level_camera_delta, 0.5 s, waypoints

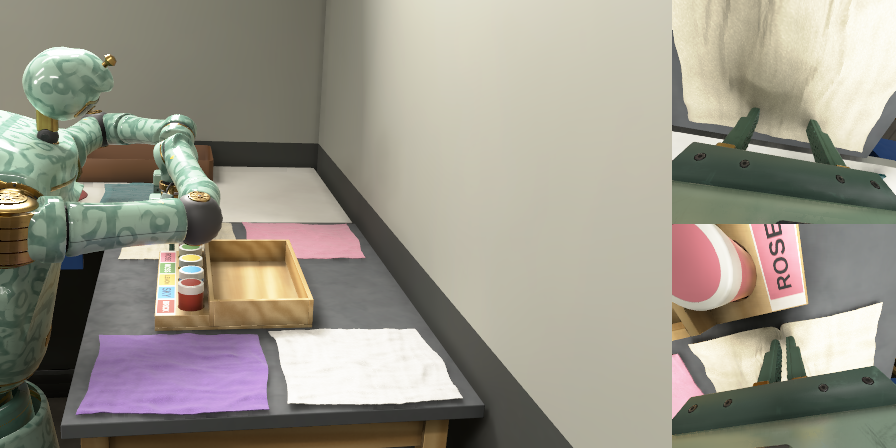R -308 571 1603, 1 100 0, -98 1 -19, 8. L -341 565 1789, 0 100 0, -98 0 -18, 66. Base. Camera 585, 2 29 96, 100 -6 0

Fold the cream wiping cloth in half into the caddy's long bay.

R501502500500500499499 L500508500500499499500 B500500500
